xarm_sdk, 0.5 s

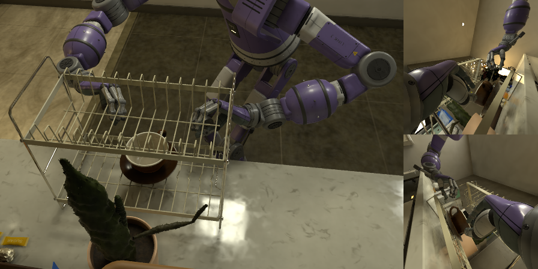R 565 123 120, 20 85 -48, -45 51 73, 13, tips 15 33 124, 21 61 126, 4 61 126, -13 61 122. L 422 285 118, 96 -1 -29, -24 52 -82, 13, tips 15 -33 124, 21 -61 125, 4 -61 125, -12 -61 122. Camera 776 754 799, -40 -50 -77, -78 62 0
right.set_servo_cartesian([564.5, 123.4, 119.9, 123.2, 29.4, -175.7])
right.set_gripper_position(113)
right.move_thumb(15.2, 33.0, 124.0)
right.move_index(20.8, 60.6, 125.6)
right.move_middle(4.4, 61.0, 125.5)
right.move_ring(-12.5, 61.1, 121.9)
left.set_servo_cartesian([422.1, 285.4, 117.7, -109.3, 29.6, -100.6])
left.set_gripper_position(117)
left.move_thumb(14.9, -32.7, 124.4)
left.move_index(21.2, -61.1, 125.2)
left.move_middle(4.0, -60.7, 125.1)
left.move_ring(-12.5, -60.9, 121.7)

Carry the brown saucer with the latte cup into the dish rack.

right.set_servo_cartesian([556.6, 98.1, 133.1, 123.0, 29.3, -175.5])
right.set_gripper_position(115)
right.move_thumb(15.1, 33.1, 124.1)
right.move_index(20.8, 60.5, 125.6)
right.move_middle(4.2, 60.3, 125.4)
right.move_ring(-12.5, 61.2, 121.9)
left.set_servo_cartesian([395.9, 273.8, 126.3, -103.5, 29.5, -103.2])
left.set_gripper_position(119)
left.move_thumb(14.8, -32.8, 124.4)
left.move_index(21.4, -61.2, 125.0)
left.move_middle(4.1, -60.2, 125.2)
left.move_ring(-12.5, -61.0, 121.7)
